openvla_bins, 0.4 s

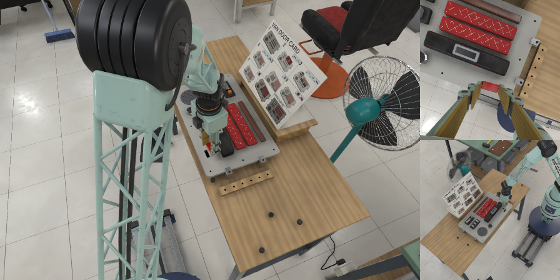R -1 23 1092, 1 58 82, 56 68 -48, 53. Base. Camera 1036, 0 -57 -82

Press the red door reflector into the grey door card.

118 138 151 128 136 140 57 128 128 128
